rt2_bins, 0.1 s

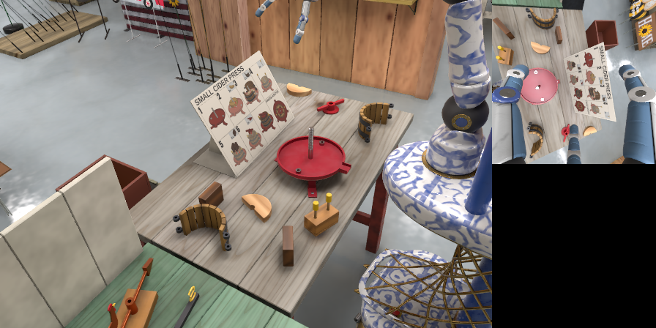R 528 173 487, 31 39 -87, 85 -51 8, 142, tips 0 -82 147, 71 41 147, -71 41 147. Base. Camera -167 1079 914, 55 -55 -62, -75 -66 -8

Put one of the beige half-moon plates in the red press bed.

0 128 128 128 128 128 128 0 128 128 128 128 128 128 128 128 128 136 117 128
